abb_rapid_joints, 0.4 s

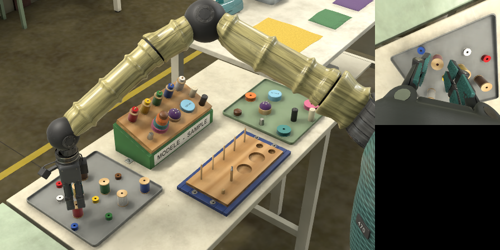R joints 120 39 30 80 -55 -60 18, 856 -423 77, -1 0 -100, 2 -100 0, 43. Torso joints 658. Base. Camera 794 785 1204, -18 -78 -60, -98 22 0
MoveAbsJ [119.9,38.6,30.4,79.9,-55.4,-59.6,18.1], vmax, fine, tool0;
g_MoveTo 42.7;
Set_torso [658.4];
Set_base [0.0,0.0,0.0];

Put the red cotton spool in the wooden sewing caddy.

MoveAbsJ [118.5,38.4,30.4,79.6,-55.7,-58.4,18.2], vmax, fine, tool0;
Set_torso [657.3];
Set_base [0.1,0.0,0.0];
